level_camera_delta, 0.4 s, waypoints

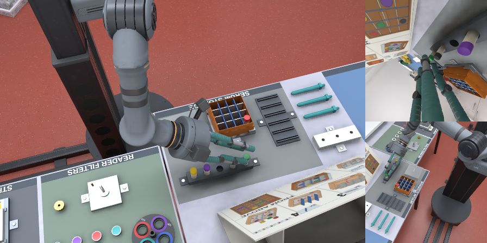R 106 847 448, 82 57 7, -57 82 -5, 30. Camera 924, -5 84 54, 100 6 0

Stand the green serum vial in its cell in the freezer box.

R504514500500500500500
